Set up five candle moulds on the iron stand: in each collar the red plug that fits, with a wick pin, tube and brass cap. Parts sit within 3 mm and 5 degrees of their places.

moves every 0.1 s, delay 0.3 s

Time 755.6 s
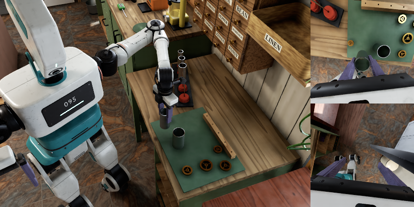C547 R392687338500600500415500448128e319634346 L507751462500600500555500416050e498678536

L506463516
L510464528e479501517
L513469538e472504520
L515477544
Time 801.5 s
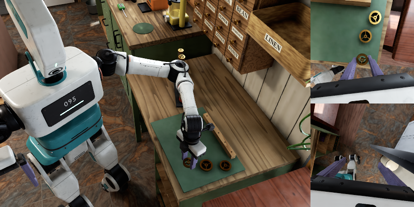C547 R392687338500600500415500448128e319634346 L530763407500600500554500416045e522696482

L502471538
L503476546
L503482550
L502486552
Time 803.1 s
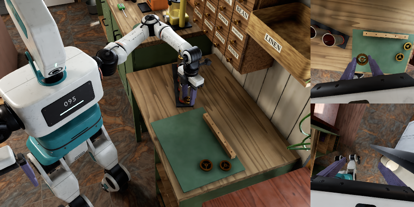C547 R392687338500600501415500447128e319634346 L536739481500600500554500416045e491673542

L503498554
L503498554
L503498553e481498506
L503498553e484501505
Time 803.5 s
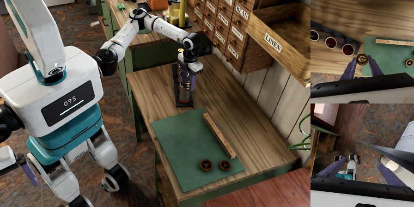C547 R392687338500600501415500448128e319634346 L538738504500600500554500416045e477669549

L503498554e487502504
L503499554
L503499552
L503498549
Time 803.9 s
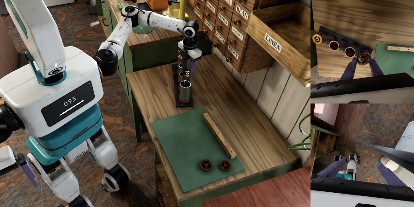C547 R392687338500600501415500448128e319634346 L540738528500600500554500416045e469667553

L503498543
L502499535
L502499525
L501499516
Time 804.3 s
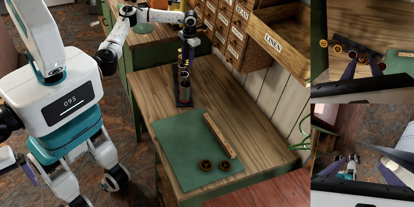C547 R392687338500600501415500448128e319634346 L541737551500600499554500416045e466667553

L501500508
hold
hold
hold
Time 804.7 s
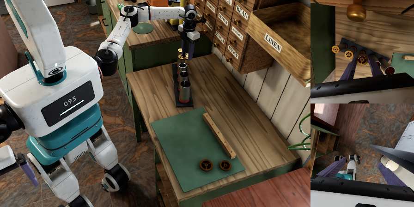C547 R392687338500600501415500448128e319634346 L542737563500600500554500416045e468668553

hold
L494500495
L489502490
L487505488e486504504
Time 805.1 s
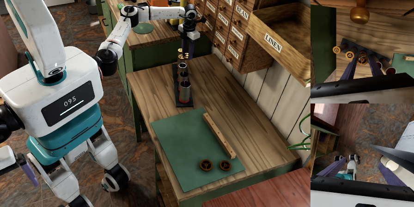C547 R392687338500600500415500448128e319634346 L542737563500600500554500416045e468668553

L488508488e487503503
L493512493e493503502
L497513498
L500512501
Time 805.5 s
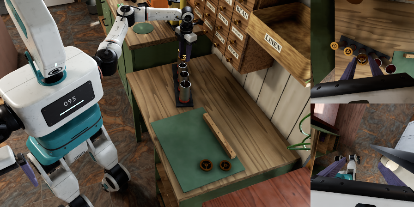C547 R392687338500600500415500448128e319634346 L538739559500600501554500416045e463668554

L500511502
L500509502
L500507502
L501506501500497500500
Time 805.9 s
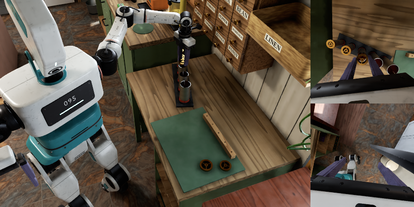C547 R392687338500600500415500447128e319634346 L536744559500600500554500416045e462669555

L500505500500494500500
L500505500500493500500
L500505500500494500500
L500503500500496500500
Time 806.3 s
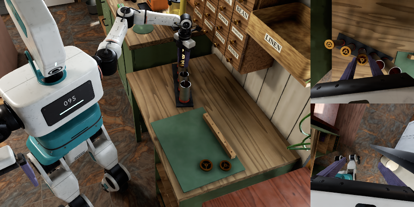C547 R392687338500600501415500448128e319634346 L537748559500600500557500418045e462670555

L500501500
hold
hold
L500501500500500500516
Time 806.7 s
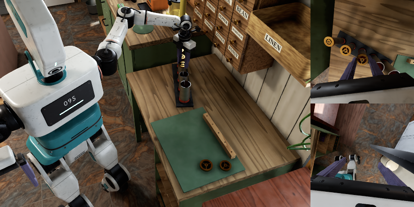C547 R392687338500600501415500448128e319634346 L537749559500600500563500422045e463670555

hold
hold
hold
hold
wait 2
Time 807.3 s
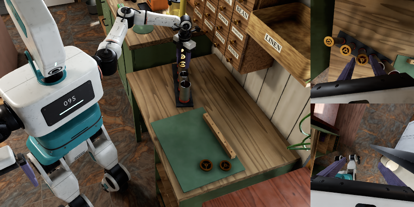C547 R392687338500600501415500447128e319634346 L537749559500600500563500422061e463670555

hold
L500491500500500500506
L500483500
L500479497
L502481492
L505487481500501500500e504499499
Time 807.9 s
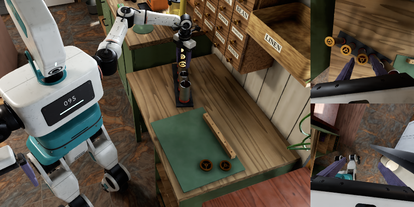C547 R392687338500600500415500448128e319634346 L537747559500600500563500422061e462670555

L509494469e508501498
L512497459500502500500e513501497
L513498453e517501496
L514499450500502500500
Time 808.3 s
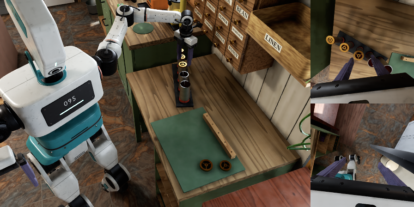C547 R392687338500600500415500448128e319634346 L538740553500600500562500422067e462668554

L514500449500502500500
L514500449499502500500
L514501450499502500500
L513501450499502500500
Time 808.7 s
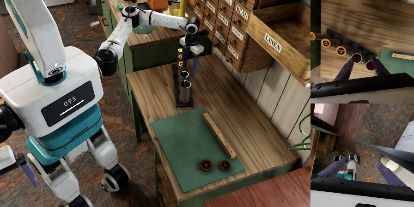C547 R392687338500600500415500447128e319634346 L544739532500600501560501420067e470668552

L514501450500502500500e532511485
L514500450500502500500e532512483
L514500449499502500500e533513480
L513501450499502500500
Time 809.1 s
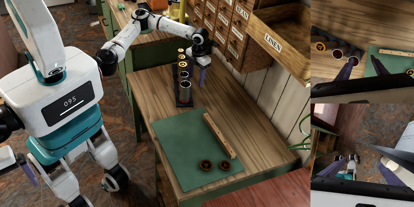C547 R392687338500600500415500447128e319634346 L549739510500600501558500419067e482669547

L514501450500502500500
L514502451500502500500
L514503450
L514503450500502499500
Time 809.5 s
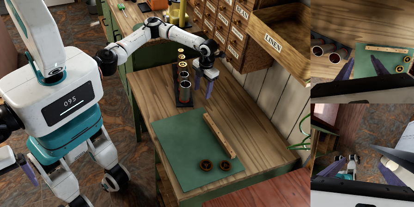C547 R392687338500600500415500447128e319634346 L555740488500600501556501417067e496675538

L514504450500502499500
L514506450499502499500
L513507450499502500500
L513509451500502500500
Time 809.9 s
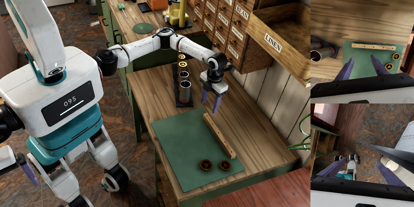C547 R392687338500600500415500447128e319634346 L560741466500600501553501415067e510680524

L514511451500502499500
L514514452500502499500
L513517453500502499500
L513522455499502499500
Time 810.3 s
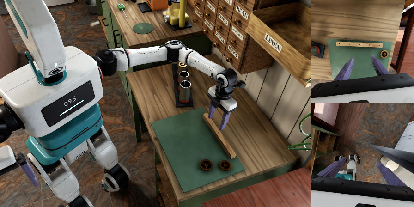C547 R392687338500600500415500447128e319634346 L566744444499600501551501414067e519685505

L512526458
L511532464500501499500
L509536470500502499500
L507535480
